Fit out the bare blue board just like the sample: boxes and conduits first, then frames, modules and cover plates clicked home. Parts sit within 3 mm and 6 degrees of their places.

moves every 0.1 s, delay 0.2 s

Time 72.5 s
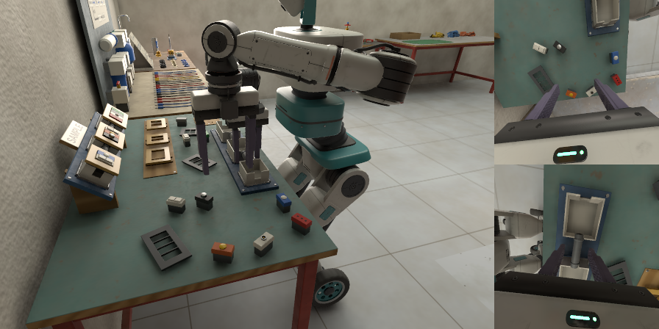C529 R499618471500600500404500471058e471545540 L488583396500600500596500529088e562531387

hold
hold
hold
hold
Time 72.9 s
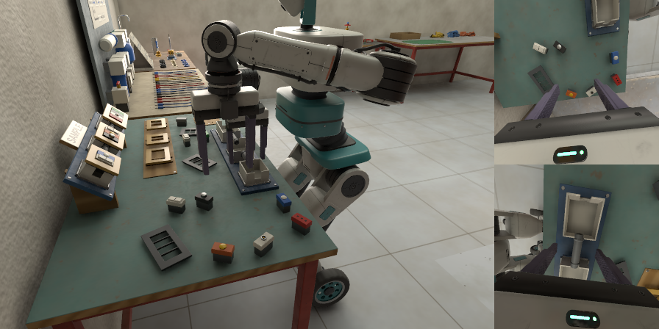C529 R499618471500600500404500471096e471545540 L488583396500600500596500529088e562531387

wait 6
R500498500
R500492500
R498483501
R490472503500496500500
R479467505500492500500
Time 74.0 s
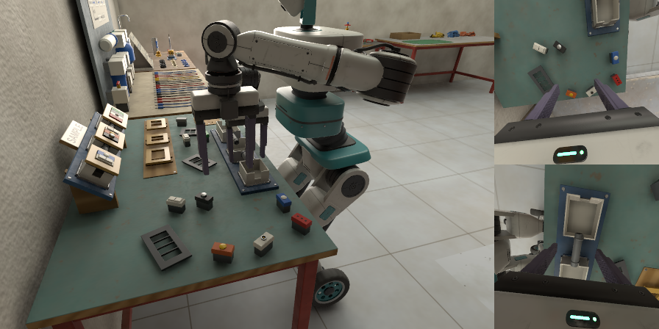C529 R498615471500600500404500471096e471544540 L488583396500600500596500529088e562531387

R464479508500486500500
R452495511500481500500
R447507513500479500500
R447512513501479500500
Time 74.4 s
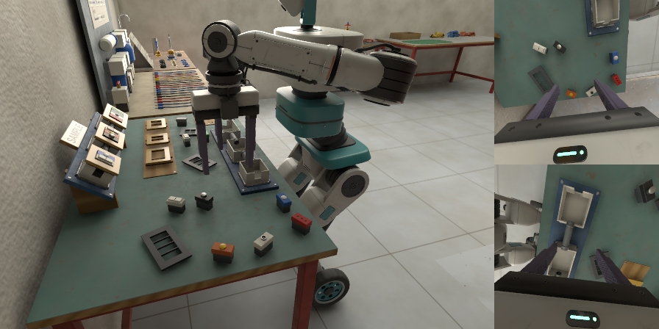C529 R487605473500600500410500456096e468538545 L489583396500600500596500529088e562531387

R451515512500480500500
R457517510500482500500
R469520508500487501500
R479520505500492501500
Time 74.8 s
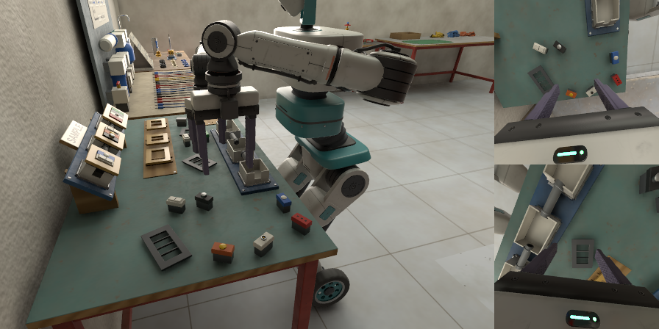C529 R465610479501600500428500431096e464541553 L488583396500600500596500529088e562531387

R489516502500496501500
R496510501500498501500
R500505499
R500502499500500500500
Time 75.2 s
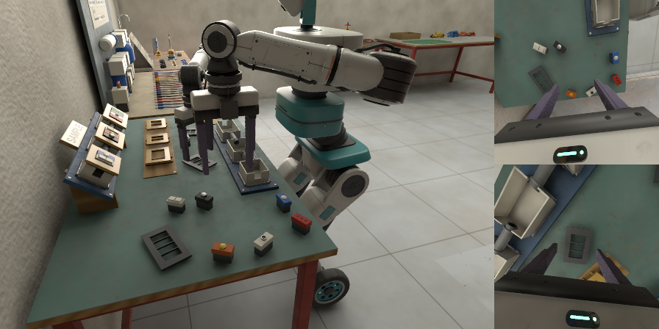C529 R457618481500600500435500424096e464546555 L488583396500600500596500529088e562531387

R500500500
hold
hold
hold
R500504500
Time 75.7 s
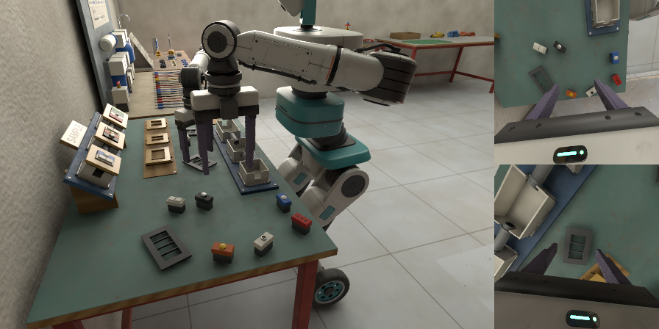C529 R457619481500600500436500423096e464546555 L488583396500600500596500529088e562531387

R499508500
R499512500
R500513500
R500511500
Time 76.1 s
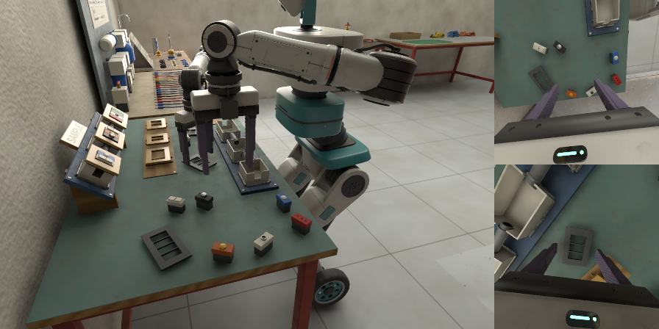C529 R456621481500600500436500423096e464547555 L488583396500600500596500529088e562531387

R500506500
R500502500
hold
hold
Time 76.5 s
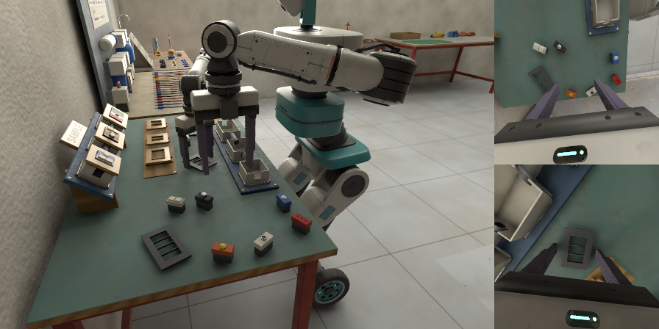C529 R456625481500600500436500423096e464549555 L488583396500600500596500529088e562531387

R500500500500500500460
R500500500500500500460
R500500500500500500460
R500500500500500500460
R500500500500500500460
R500500500500500500490
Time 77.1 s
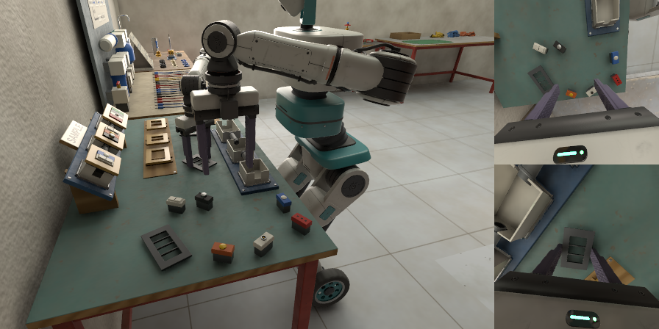C529 R456625481500600500436500423071e464549555 L488583396500600500596500529088e562531387

R500496500500500500490
R500489500500500500490
R502478501500501500500
R507466502500503500500
R516461505500507500500
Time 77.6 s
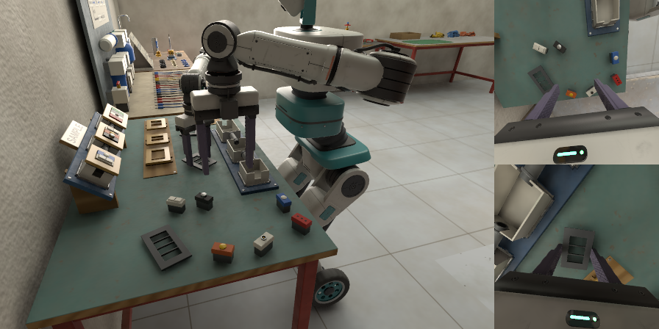C529 R456623481500600500436500423071e464548555 L488583396500600500596500529088e562531387

R528464508500513500500
R538475511500518500500
R544488514501520499500
R545496514500521499500
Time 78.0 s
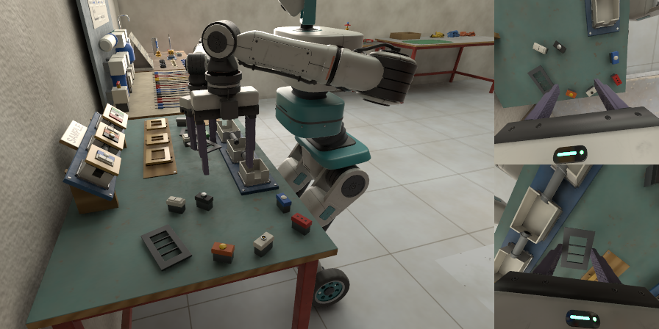C529 R463607483499600500428499431071e463540558 L488583396500600500596500529088e562531387

R544500513500520499500
R538503512500518499500
R530505509501514499500
R520507506501510499500
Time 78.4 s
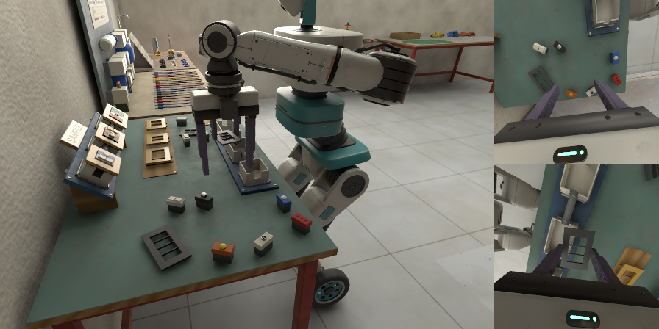C529 R482604489499600500410499456071e462538561 L488583396500600500596500529088e562531387

R511507503500505499500
R504506501
hold
hold
